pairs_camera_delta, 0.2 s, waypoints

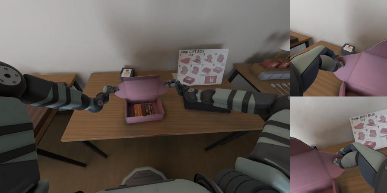R 139 -79 672, -78 1 63, 45 -68 58, 0, tips 13 33 104, 17 43 104, 4 44 105, -10 45 103. L -178 -46 648, 65 -12 75, 66 57 -48, 0, tips 12 -34 104, 18 -43 105, 4 -45 105, -10 -47 103. Base. Camera 1454, 0 -65 -76

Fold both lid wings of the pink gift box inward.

R: position x=-3 y=+16 z=-9 rotation rx=-0.8 ry=+10.7 rz=+13.3 thumb thumb_x=+5 thumb_y=+31 thumb_z=-18 index index_x=-1 index_y=-16 index_z=-8 middle middle_x=+0 middle_y=-11 middle_z=-6 ring ring_x=+0 ring_y=-8 ring_z=-4 | L: position x=+9 y=+15 z=-9 rotation rx=-0.3 ry=-10.4 rz=-12.6 thumb thumb_x=+5 thumb_y=-31 thumb_z=-18 index index_x=-3 index_y=+21 index_z=-12 middle middle_x=+0 middle_y=+8 middle_z=-4 ring ring_x=+0 ring_y=+6 ring_z=-2 | base forward=+0 left=+0 turn_left=+0.0
